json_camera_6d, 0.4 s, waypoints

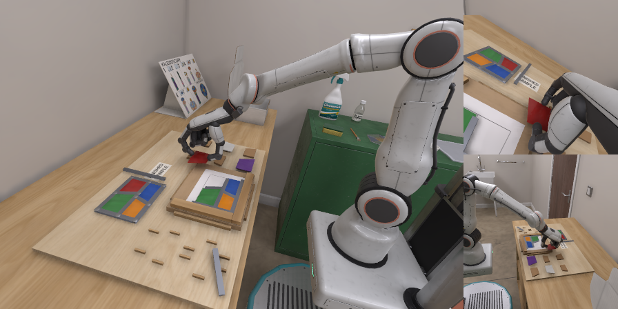R -109 12 793, -15 90 40, -96 -23 15, 29, tips 23 32 158, 23 101 158, 9 64 91, -14 61 81, -31 59 73. Base. Camera 484, 12 -85 -51
{"arm": {"position": [-0.109, 0.012, 0.793], "rotation": [-0.224, 0.364, -0.904, -0.963, -0.227, 0.147], "gripper": 0.029, "thumb": [0.023, 0.032, 0.158], "index": [0.023, 0.101, 0.158], "middle": [0.009, 0.064, 0.091], "ring": [-0.014, 0.061, 0.081], "little": [-0.031, 0.059, 0.073]}, "base": [0.000, 0.000, 0.000]}

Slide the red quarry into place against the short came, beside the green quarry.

{"arm": {"position": [-0.081, 0.064, 0.735], "rotation": [-0.209, 0.348, -0.914, -0.965, -0.225, 0.135], "gripper": 0.014, "thumb": [0.024, 0.044, 0.154], "index": [0.025, 0.090, 0.155], "middle": [0.009, 0.064, 0.089], "ring": [-0.014, 0.062, 0.079], "little": [-0.031, 0.059, 0.073]}, "base": [0.000, 0.000, 0.000]}
